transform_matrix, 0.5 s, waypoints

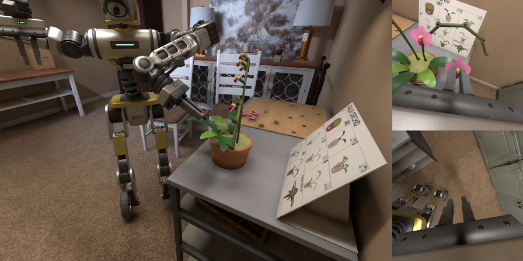R 303 -279 1166, 14 0 -99, 49 -87 7, 19. L 562 210 1031, 43 69 -58, 84 -55 -3, 10. Base. Camera 1055 63 1244, -85 24 -46, 27 96 0
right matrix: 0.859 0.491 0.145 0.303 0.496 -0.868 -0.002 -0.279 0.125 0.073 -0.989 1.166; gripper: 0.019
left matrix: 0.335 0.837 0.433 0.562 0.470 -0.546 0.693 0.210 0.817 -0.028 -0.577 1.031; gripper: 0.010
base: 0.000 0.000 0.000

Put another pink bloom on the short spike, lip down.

right matrix: 0.859 0.491 0.145 0.304 0.496 -0.868 -0.001 -0.279 0.125 0.073 -0.989 1.165
left matrix: 0.329 0.840 0.432 0.660 0.472 -0.543 0.695 0.183 0.818 -0.024 -0.575 1.031; gripper: 0.000
